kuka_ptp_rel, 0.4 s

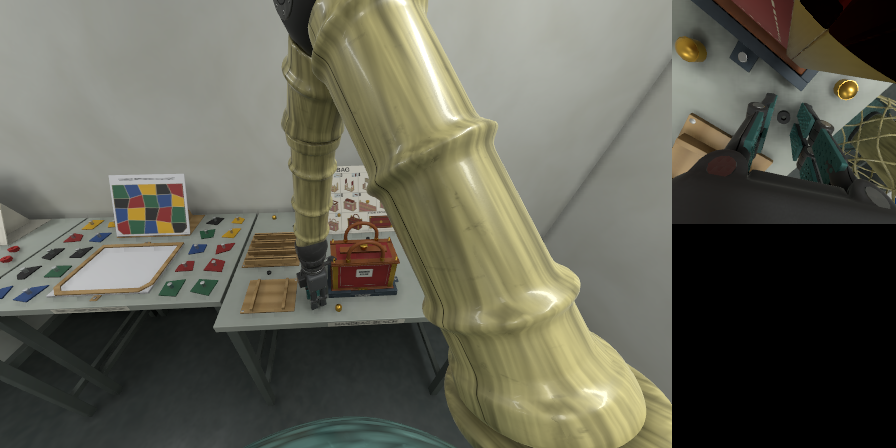R joints 141 -13 11 124 9 -15 88, 581 -76 19, 1 -1 -100, -99 -17 -1, 30. Torso joints 605. Base. Camera 135 -23 648, 78 -21 -59, -26 -97 0

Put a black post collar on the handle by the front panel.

PTP_REL {A1 0.07, A2 0.03, A3 -0.01, A4 -0.01, A5 -0.01, A6 -0.10, A7 -0.02}
GRIP(0.1)
